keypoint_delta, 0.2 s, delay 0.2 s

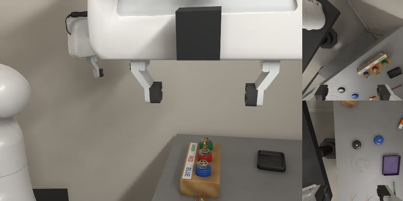R 46 71 291, 3 99 14, 98 0 -21, 80. L -79 112 696, 7 100 -5, 80 -3 60, 80. Camera 365, -1 26 96, 100 3 0

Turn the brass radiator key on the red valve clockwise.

L513504497469501475529499528
